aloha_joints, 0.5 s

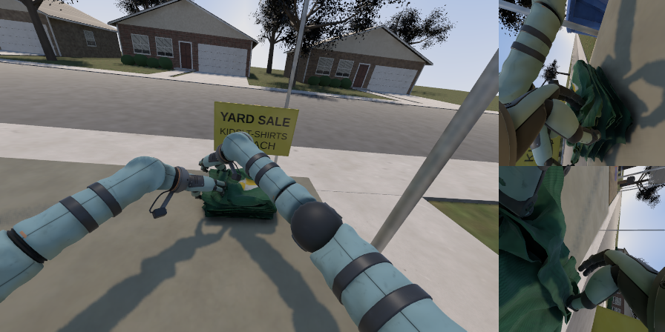R joints 96 26 -33 34 75 -63 -46, 831 -124 80, 55 -27 -79, 38 92 -5, 51, tips 12 7 104, 18 71 106, 4 71 105. L joints 94 27 -53 60 112 -51 -53, 697 -91 78, 47 -30 -83, 14 95 -27, 51, tips 13 -7 104, 17 -71 106, 3 -71 105. Torso joints 115. Base. Head -19 13. Camera 254 -31 439, 81 -32 -49, -31 -95 10
[1.635, 0.464, -0.932, 1.041, 1.956, -0.898, -0.933, 0.63, 0.013, -0.007, 0.104, 0.017, -0.071, 0.106, 0.003, -0.071, 0.105, 1.676, 0.449, -0.568, 0.597, 1.304, -1.093, -0.803, 0.63, 0.012, 0.007, 0.104, 0.018, 0.071, 0.106, 0.004, 0.071, 0.105, 0.115, 0.000, 0.000, 0.000, -0.332, 0.219]

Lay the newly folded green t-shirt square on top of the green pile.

[1.688, 0.478, -0.985, 1.043, 1.915, -0.958, -0.870, 0.63, 0.013, -0.007, 0.104, 0.017, -0.071, 0.106, 0.003, -0.070, 0.105, 1.661, 0.447, -0.545, 0.608, 1.313, -1.038, -0.817, 0.63, 0.013, 0.008, 0.104, 0.018, 0.070, 0.106, 0.004, 0.071, 0.105, 0.115, 0.000, 0.000, 0.000, -0.334, 0.221]
